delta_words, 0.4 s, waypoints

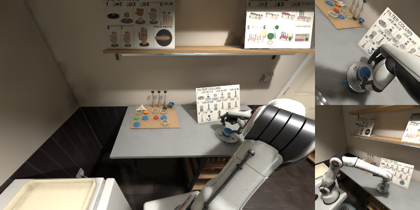R 507 567 519, -3 100 -1, -37 0 93, 35, tips 21 28 163, 22 105 165, 9 63 96, -14 58 86, -31 57 76. Base. Camera 1553, 0 57 82, 100 0 0

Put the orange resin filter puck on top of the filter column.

R left 131 down 2 away 56 cw 13 tipright 1 open 1t500500500i500501500m500500509r500500506l501499507
